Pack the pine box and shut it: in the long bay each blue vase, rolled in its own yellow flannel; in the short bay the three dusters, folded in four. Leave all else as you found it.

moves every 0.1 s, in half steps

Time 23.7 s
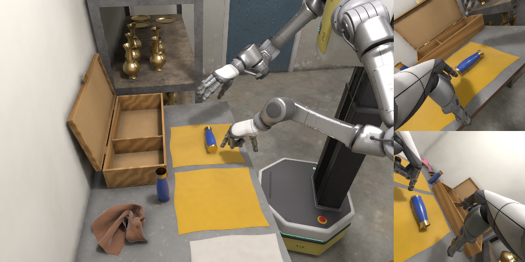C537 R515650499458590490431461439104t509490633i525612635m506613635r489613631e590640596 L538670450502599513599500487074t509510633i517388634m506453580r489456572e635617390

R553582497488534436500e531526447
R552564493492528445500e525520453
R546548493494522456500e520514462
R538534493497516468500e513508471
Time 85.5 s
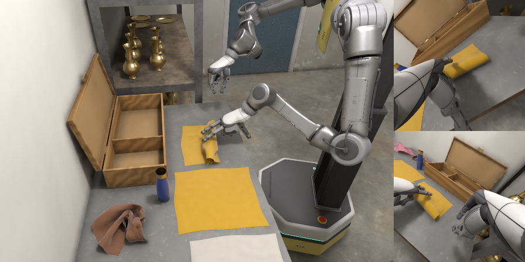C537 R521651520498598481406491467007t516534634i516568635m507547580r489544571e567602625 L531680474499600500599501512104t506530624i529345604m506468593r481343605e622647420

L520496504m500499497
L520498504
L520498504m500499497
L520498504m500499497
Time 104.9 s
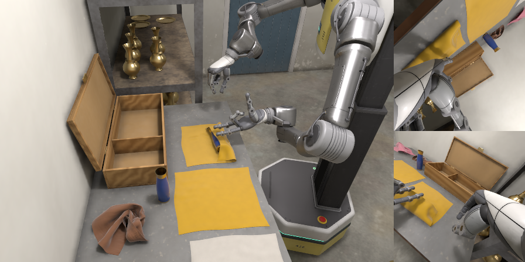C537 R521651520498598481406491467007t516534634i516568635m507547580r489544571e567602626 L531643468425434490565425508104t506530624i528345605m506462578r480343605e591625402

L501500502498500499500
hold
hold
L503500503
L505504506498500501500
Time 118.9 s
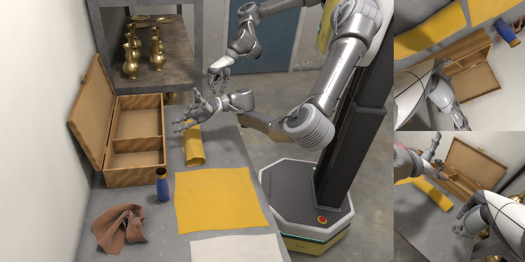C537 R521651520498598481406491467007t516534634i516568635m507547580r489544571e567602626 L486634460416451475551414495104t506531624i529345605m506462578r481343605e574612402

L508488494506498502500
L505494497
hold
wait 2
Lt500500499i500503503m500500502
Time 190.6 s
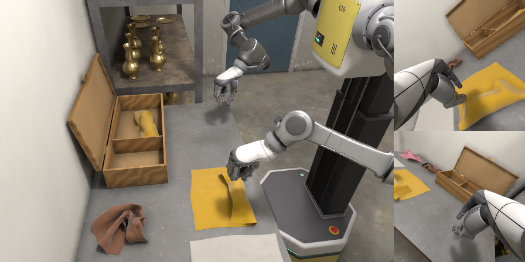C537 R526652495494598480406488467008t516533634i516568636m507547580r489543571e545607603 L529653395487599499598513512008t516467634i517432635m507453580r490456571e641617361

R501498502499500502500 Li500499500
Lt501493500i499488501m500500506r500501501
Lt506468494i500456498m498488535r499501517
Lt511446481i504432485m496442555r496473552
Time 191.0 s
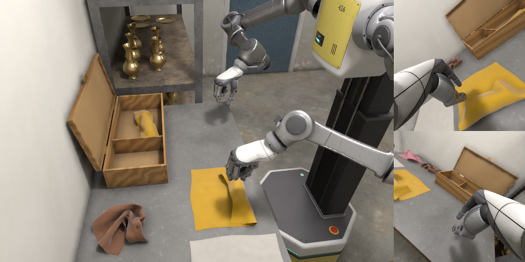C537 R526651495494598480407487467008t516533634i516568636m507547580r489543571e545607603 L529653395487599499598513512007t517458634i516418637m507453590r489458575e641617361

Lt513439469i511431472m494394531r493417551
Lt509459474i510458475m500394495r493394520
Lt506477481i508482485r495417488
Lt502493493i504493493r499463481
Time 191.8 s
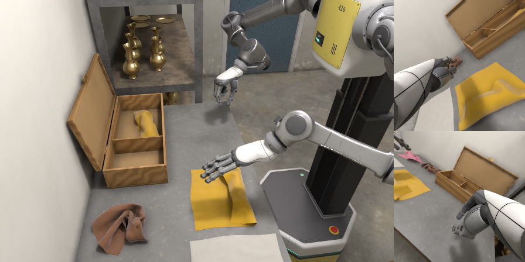C537 R526651495494598480407487467008t516533634i516568636m507547580r489543571e545607603 L529653395487599499598513512037t530396601i529346605m505340616r481346607e641617361

Lm500506505r500498498
Lr500499499
Lm500503502
Li500500501m500503502
Lm500503502
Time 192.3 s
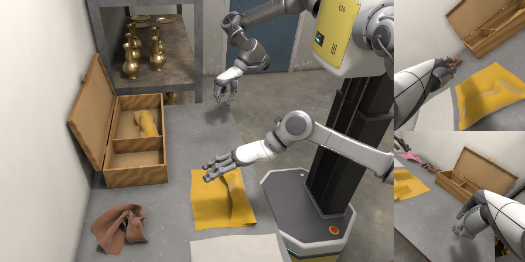C537 R526651495494598480407487467008t516533634i516568636m507547580r489543571e545607603 L529653395487599499598513512034t530396601i529345604m505347622r481344605e641617361

Lm500503502
hold
hold
L504500501496500501500i500500499
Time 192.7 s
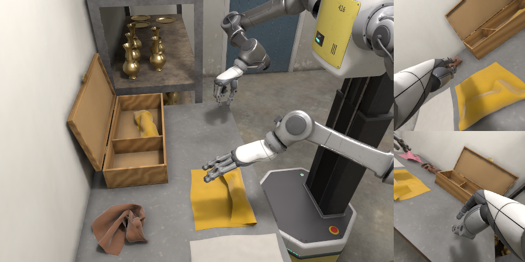C537 R526651495494598480407487467008t516533634i516568636m507547580r489543571e545607603 L529653395487599498598513512032t530396601i529345605m505350623r481344605e641617361

L506502500492504500500
L511504499485508500500
L514506496481510501500
L519508493477514499500
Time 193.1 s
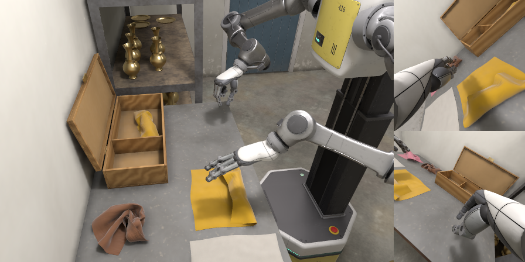C537 R526651495494598480407487467008t516533634i516568636m507547580r489543571e545607603 L532655394487598488599514504032t530396601i529345604m505350623r481344605e642616361

L521508494473516500500
L519506493471516500500i500500501
L519506493471516500500
L517506493471516500500
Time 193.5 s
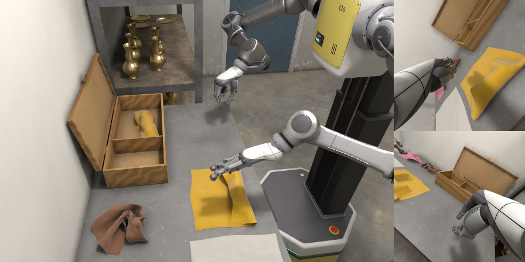C537 R526651495494598480407487467008t516533634i516568636m507547580r489543571e545607603 L535656391485594471599513491032t530396601i529345605m505350623r481344605e644614359

L517506493471516500500
L515504492471516500500
L513502491473516500500i500500499
L511502493473514500500
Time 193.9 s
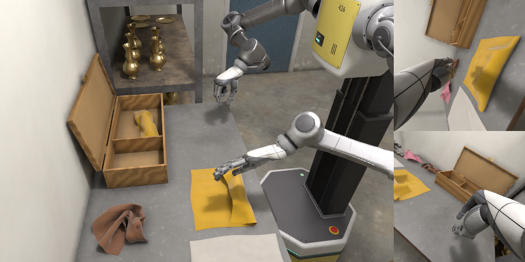C537 R526651495494598480407487467008t516533634i516568636m507547580r489543571e545607603 L538657388480585452596509475032t530396601i529346605m505350623r481344605e646612358

L510502495471514500500
L508498494471514500500
L509496492470514501500
L507494490468514501500
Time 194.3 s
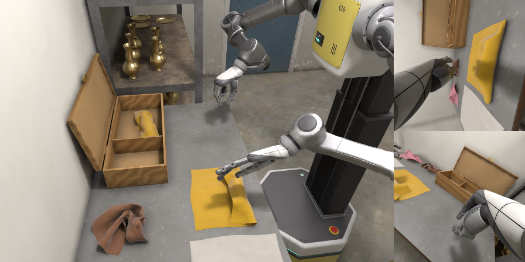C537 R526651495494598480407487467008t516533634i516568636m507547580r489543571e545607603 L539657386473573437593503464032t530396601i529345604m505350623r481344605e646611358

L507494490468512501500i500500501
L507492492470512501500
L507490492470512501500e496488493
L507488492470514501500
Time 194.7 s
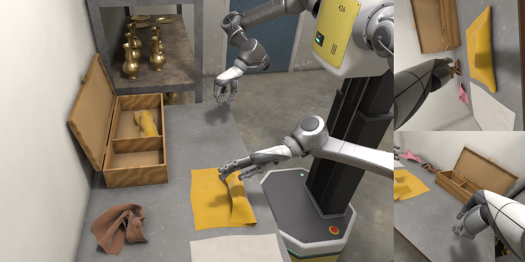C537 R526652495494598480407487467008t516533634i516568636m507547580r489543571e545607603 L540654383466557425590494456032t530396601i529345605m505350623r481344605e646609357

L505486491470514501500
L505488491470512501500i500500499
L505486491470512501500
L504486493468512501500
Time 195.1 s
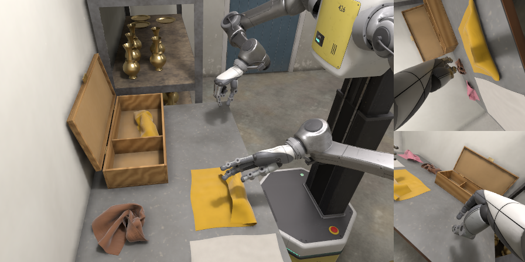C537 R526651495494598480407487467008t516533634i516568636m507547580r489543571e545607603 L540651380458539418585484450032t530396601i529345605m505350623r481344605e647606355

L504488495468512501500
L505490497470512501500
L504488499470512501500
L503488503469512499500i500500501
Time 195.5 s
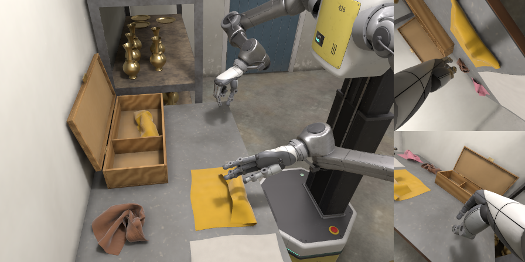C537 R526651495494598480407487467008t516533634i516568636m507547580r489543571e545607603 L541648379450519415580473447032t530396601i529345604m505350623r481344605e647605355

L503488505469510499500e487494496
L503488505469510499500e487494496
L503488505469510499500
L502486509469510499500
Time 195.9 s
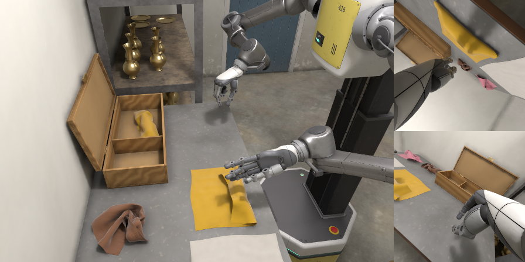C537 R526652495494598480407487467008t516533634i516568636m507547580r489543571e545607603 L540645380444500417576460449032t530396601i529345605m505350623r481344605e645604354

L501484511469510499500i500500499
L503486511467510498500
L503486511469508499500
L502488513469508499500
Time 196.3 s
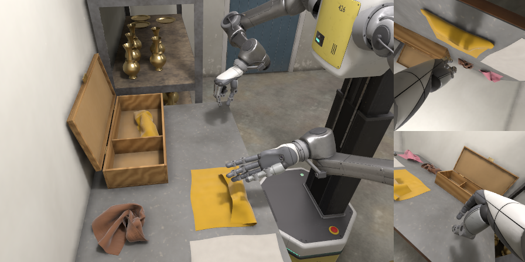C537 R526651495494598480407487467008t516533634i516568636m507547580r489543571e545607603 L540642383438482423572448454032t530396601i529345604m505350623r481344605e644604354

L502488513469510499500
L502490513469510499500
L502492513469510499500i500500501
L502496513469510499500
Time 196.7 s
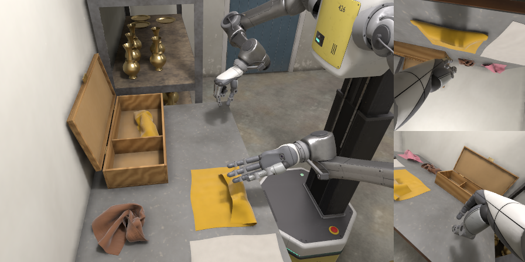C537 R526651495494598480407487467008t516533634i516568636m507547580r489543571e545607603 L540640386433466434568437462032t530396601i529345604m505350623r481344605e642604354

L502498513467510498500e488498498
L502498515467510498500e485500500
L504500516469508499500e489502501
L503502518469508499500
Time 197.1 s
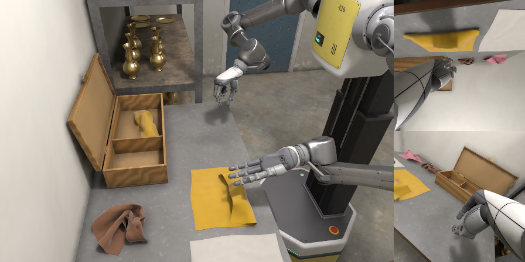C537 R526651495494598480407487467008t516533634i516568636m507547580r489543571e545607603 L540639389428453449565429474032t530396601i529345605m505350623r481344605e641604354

L503502518467508498500
L504504520468508496500
L504504522470508497500i500500499
L503504524469508499500
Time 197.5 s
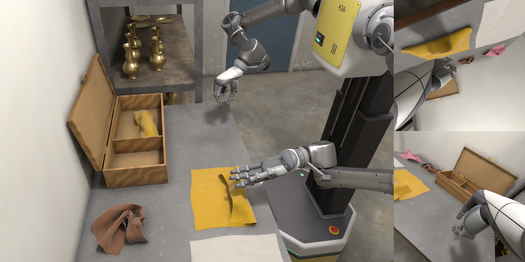C537 R526651495494598480407487467008t516533634i516568636m507547580r489543571e545607603 L540640394424444465562423488032t530396601i529346605m505350623r481344605e639605355

L505506525469508499500
L505508525468508496500
L505508526468508496500
L503508524471508498500
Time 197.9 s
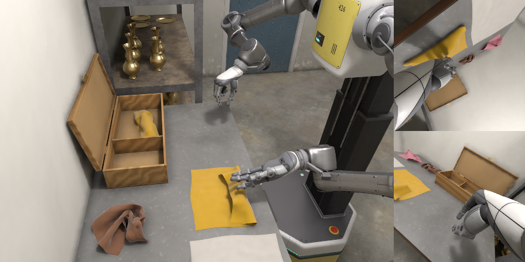C537 R526651495494598480407487467008t516533634i516568636m507547580r489543571e545607603 L541642400422440484560420503032t530396601i529345604m505350623r481344605e638607355

L504508522475508499500
L504506516484504499500
L503502511490502499500
hold
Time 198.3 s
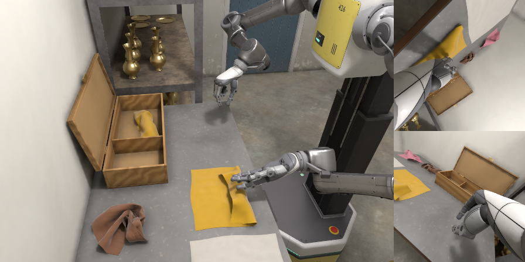C537 R526651495494598480407487467008t516533634i516568636m507547580r489543571e545607603 L541644403421439493560421510032t530396601i529345604m505350623r481344605e638608356

hold
hold
L501502502
L501506502
L501512502498500501500
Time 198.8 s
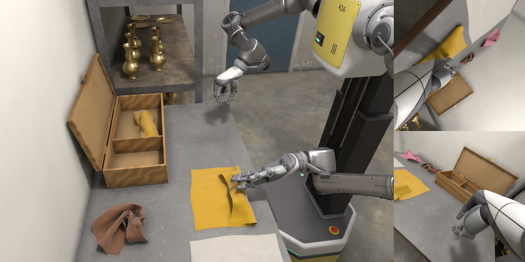C537 R526651495494598480407487467008t516533634i516568636m507547580r489543571e545607603 L541644403421439493560421510032t530396601i529345604m505350623r481344605e638609356

L503516503
L503516503498502499500e491506503
L503516503
L501512502
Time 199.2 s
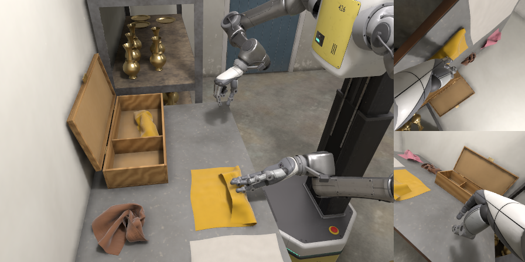C537 R526651495494598480407487467008t516533634i516568636m507547580r489543571e545607603 L541648403421439494560421511032t530396601i529347606m505350623r481344606e637611357

L501510502i500499499
L496508501i500498498
L488506498
L482506499i500497497
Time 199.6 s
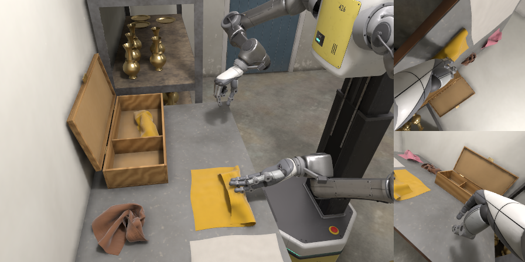C537 R526651496494598480407487467008t516533634i516568636m507547580r489543571e545607603 L540649403421439494561421511030t530396601i529350609m505350623r481347609e636612358

L480506498i500496496
L482508499i500494493
R502498501 L482508497
L482508497
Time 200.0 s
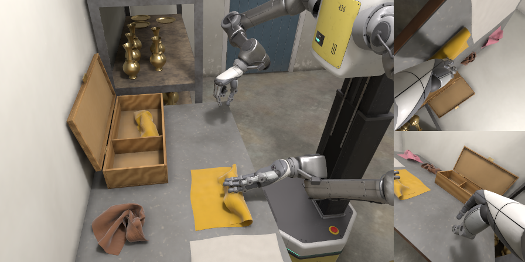C537 R526651496494598480407487467008t516533634i516568636m507547580r489543571e545607603 L535649403422438494561422510029t530396601i528351610m505350623r481347609e633613358

L484508497i500493493
L482510497
L480512496i499493493
L480512496i500493493
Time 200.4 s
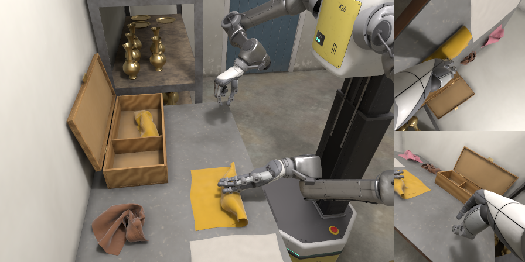C537 R527651496494598480407487467008t516533634i516568636m507547580r489543571e545607603 L531649402422438494561422510030t530396601i528350610m505350624r480347609e631613359

L482514497i500494493
L485512495i501497496
L487512496i501497497
L485512495
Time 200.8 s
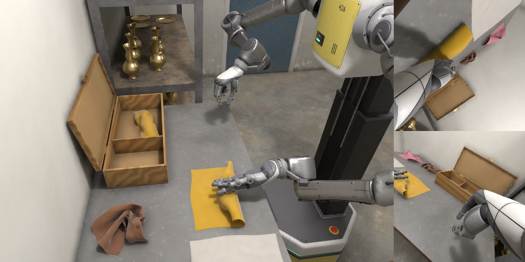C537 R527651496494598480407487467008t516533634i516568636m507547580r489543571e545607603 L526650402421438494561421510029t530396601i528347608m505354627r480347609e628614360

L482512497i501497497
L482514497
L485516495
L491514495i500497497
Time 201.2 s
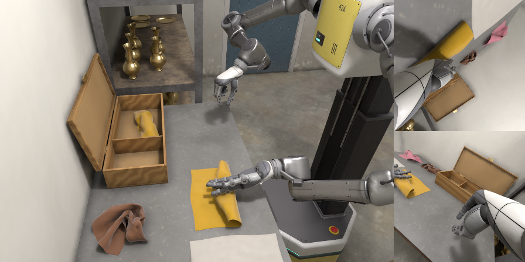C537 R526651496494598480407487467008t516533634i516568636m507547580r489543571e545607603 L522650402421439494561421509030t530396601i529346607m505354627r480347609e626615360

hold
hold
Li501497497
hold
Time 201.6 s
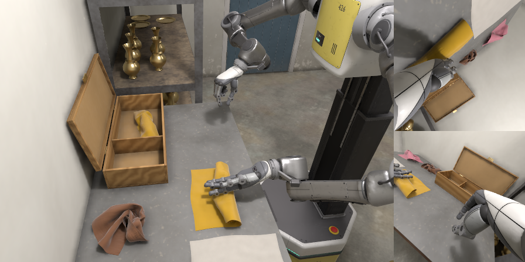C537 R526651496494598480407487467008t516533634i516568636m507547580r489543571e545607603 L520650401422438494561421510030t530396601i528347607m505352626r480346608e625615361

hold
Li501497497
L505514497i500497497
L497512495e489500501
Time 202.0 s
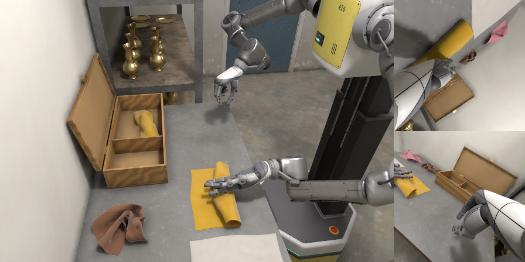C537 R526651496494598480407487467008t516533634i516568636m507547580r489543571e545607603 L520650401422438494561421510030t530396601i529346606m505353626r480346608e625616361

L491512495
L485512493i500497497
L485512495
L485512495
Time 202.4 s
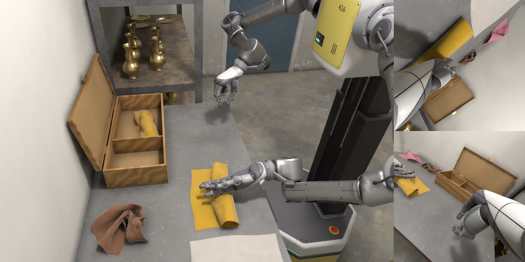C537 R526651496494598480407487467008t516533634i516568636m507547580r489543571e545607603 L517650401421439494561421510031t530396601i528346606m505352625r481345607e622616361

L485514495i501498497
L485516495i501498497
L484518497498500499500i502498497
L487516496
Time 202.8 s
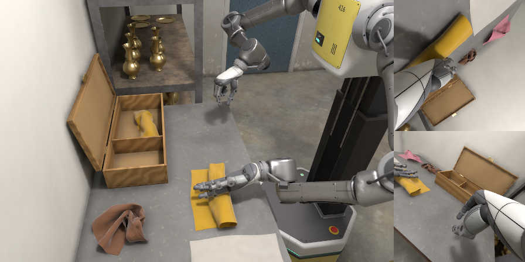C537 R526651496494598480407487467008t516533634i516568636m507547580r489543571e545607603 L512651400421439494561421511030t530395601i529346606m505352625r481344606e620616362

L487516496
L487516496i500497496
L485516495
L485518495i499499499m500497497
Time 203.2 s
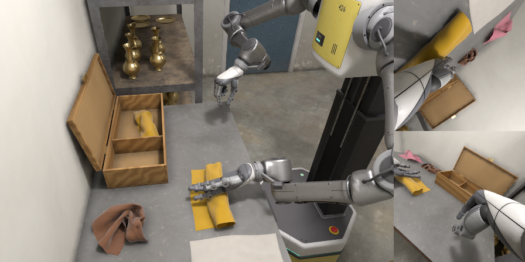C537 R527651496494598480407487467008t516533634i516568636m507547580r489543571e545607603 L508651400421440494560420510032t530395601i530344603m505352625r481344605e617617363

L489518497i499501501
hold
Li500501501m501496496
Lm501496496
